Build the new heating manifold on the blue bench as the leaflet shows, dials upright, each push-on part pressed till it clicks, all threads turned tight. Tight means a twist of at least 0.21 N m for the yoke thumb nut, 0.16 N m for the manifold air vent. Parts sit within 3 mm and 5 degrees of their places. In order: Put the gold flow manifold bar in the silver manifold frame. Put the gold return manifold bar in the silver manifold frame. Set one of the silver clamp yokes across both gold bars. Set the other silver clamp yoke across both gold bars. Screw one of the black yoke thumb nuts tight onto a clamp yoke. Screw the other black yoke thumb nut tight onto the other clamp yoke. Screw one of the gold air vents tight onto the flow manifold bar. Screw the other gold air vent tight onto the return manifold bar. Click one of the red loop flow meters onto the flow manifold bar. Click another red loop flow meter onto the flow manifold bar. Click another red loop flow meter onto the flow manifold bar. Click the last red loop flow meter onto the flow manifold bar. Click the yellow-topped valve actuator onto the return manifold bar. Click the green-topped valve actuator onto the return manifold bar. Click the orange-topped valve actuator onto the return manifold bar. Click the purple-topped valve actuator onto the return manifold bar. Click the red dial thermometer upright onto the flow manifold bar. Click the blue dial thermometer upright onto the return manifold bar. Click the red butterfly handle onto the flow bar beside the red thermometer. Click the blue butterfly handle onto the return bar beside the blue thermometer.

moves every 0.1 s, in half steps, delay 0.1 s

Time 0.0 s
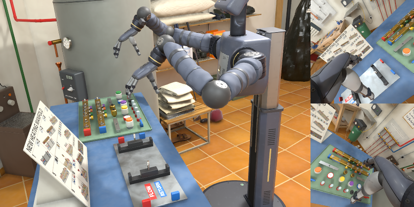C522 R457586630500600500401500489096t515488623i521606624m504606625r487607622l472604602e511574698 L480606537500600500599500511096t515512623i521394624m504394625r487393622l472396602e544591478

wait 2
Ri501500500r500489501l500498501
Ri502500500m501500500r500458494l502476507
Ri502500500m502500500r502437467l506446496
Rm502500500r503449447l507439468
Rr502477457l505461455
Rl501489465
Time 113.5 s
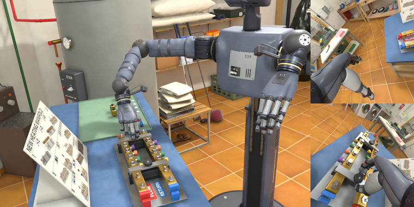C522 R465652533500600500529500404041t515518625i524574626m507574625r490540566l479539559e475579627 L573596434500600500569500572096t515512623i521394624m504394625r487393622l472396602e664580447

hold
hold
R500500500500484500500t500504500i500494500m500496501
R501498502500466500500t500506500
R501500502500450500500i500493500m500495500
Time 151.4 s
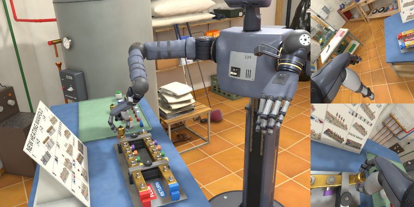C522 R451648540500600500402500521035t515522624i523571625m506571625r490541565l479539559e472580613 L573596434500600500569500572096t515512623i521394624m504394625r487393622l472396602e664581447

R497458511500496500500i500504500
R489456544500486500500e512478560
R481464578500474500500
R477482602498468501500
R474498609498466501500
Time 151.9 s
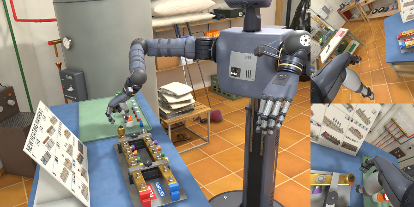C522 R448639548500600500401500511043t515518624i523576625m506575625r490541566l479539559e475576626 L573596433500600500569500572096t515512623i521394624m504394625r487393622l472396602e664581447

R474510609500464500500
R474512606501464502500
R474514606501464502500
R474514606499466503500
R473516607498466501500
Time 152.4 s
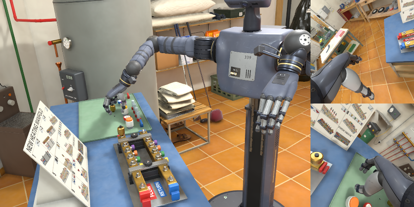C522 R441641578499600500403499478043t515518624i523576625m506575625r490541566l479539559e494580659 L573596434500600500569500572096t515512623i521394624m504394625r487393622l472396602e664581447

R473516607500464500500e577514559
R473516607500464500500
R472514605499464503500
R473514607499464503500
R473514607501464502500e527510514
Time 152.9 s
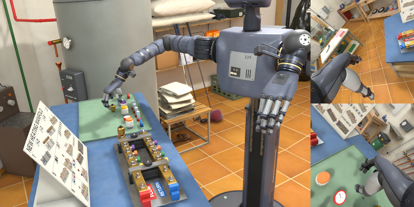C522 R434645607499600498415498448043t515518624i523576625m506575625r490541566l479539559e513582674 L573596434500600500569500572096t515512623i521394624m504394625r487393622l472396602e664581447

R473514604501464502500e516522507
R475516599500466500500e504528500
R476518593500468500500
R480520584499470503500
R485520565501476502500
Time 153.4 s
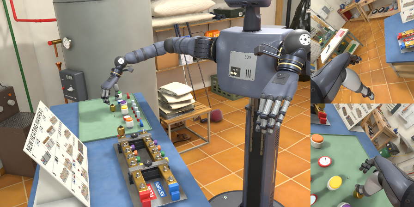C522 R426650637499600497437497422043t515518624i523576625m506575625r490541566l479539559e515588675 L573596434500600500569500572096t515512623i521394624m504394625r487393622l472396602e664581447

R489520541501484502500
R492512518501492502500
R499504505
hold
hold
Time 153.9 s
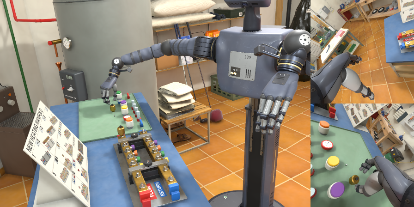C522 R424654644498600497445496416043t515518624i523576625m506575625r490541566l479539559e512589673 L573596434500600500569500572096t515512623i521394624m504394625r487393622l472396602e664581447

R500518500
R500536500
R500540500
R500536500
R502522499
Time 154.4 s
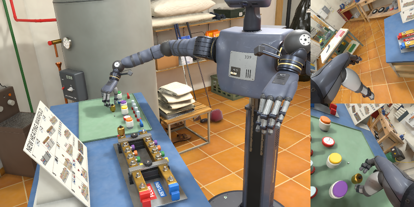C522 R424659645498600497445496416043t515518624i523576625m506575625r490541566l479539559e511590672 L573596434500600500569500572096t515512623i521394624m504394625r487393622l472396602e664581447

hold
hold
hold
Rt500505500i500496500m500496500
Rt500506500i500495500m500495500
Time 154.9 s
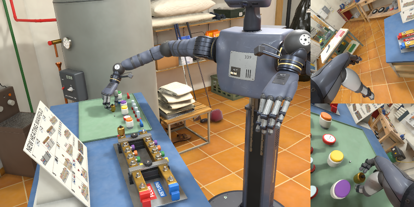C522 R425662644498600497445496416041t515519624i523575625m506575625r490541566l479539559e511591672 L573596434500600500569500572096t515512623i521394624m504394625r487393622l472396602e664581447

Ri500495500m500495500
Rt500504500i500495500m500495500
Rt500503500i500495500m500495500
Rt500503500i500495500m500495500
Rt500504500i500495500m500495500
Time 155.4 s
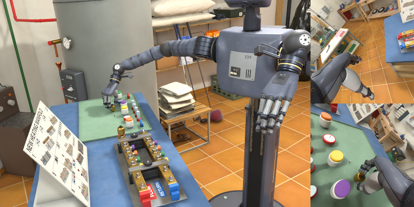C522 R425662644498600497445496416027t515525624i524567625m506567626r490541566l479539559e511591672 L573596434500600500569500572096t515512623i521394624m504394625r487393622l472396602e664581447

Rt500502500i500499500m500499500
Rt501508498i500498499m500497498r500500498l500500499
R501500502t501514496i499495498m500495497r500500497l500500497
R501496502t501514496i499494498m500494497
R502478499t501514497i499492498m500493498r500500497l501500497
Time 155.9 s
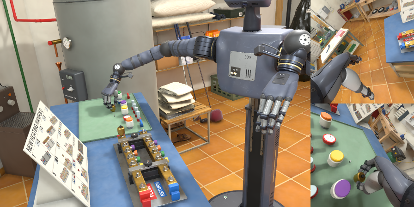C522 R425662645498600497445496416025t515527624i524567625m506566625r490541564l479539557e511591672 L573596434500600500569500572096t515512623i521394624m504394625r487393622l472396602e664581447

R505458492500496500500t501513497r500500497
R515444470500486500500l501501498
R527444444500474500500r500500497l500500498
R536456427500466500500
R541470420500462500500r500500497l500500498
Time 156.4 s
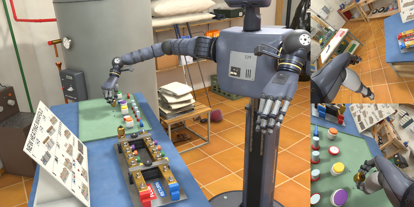C522 R429651636498600497457496410024t515527624i524566625m506565625r491541560l479540554e513589673 L573596434500600500569500572096t515512623i521394624m504394625r487393622l472396602e664581447

R541482420499462498500
R541486420499462498500
R541488420500462500500r499501498l500501499e482498490
R543490419500462500500e475500485
R541490420499460498500e470496481
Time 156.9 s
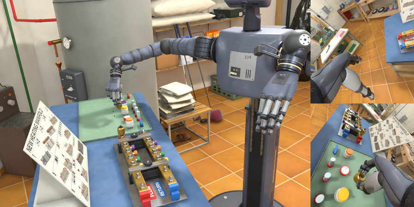C522 R441646612499600497495497400024t515527624i524566625m506565625r490541557l479541552e509587671 L573596434500600500569500572096t515512623i521394624m504394625r487393622l472396602e664581447

R541490420499460498500
R541492420500462500500r500502499l500501499
R543492419500464500500
R543490419500462500500
R541490420499462498500
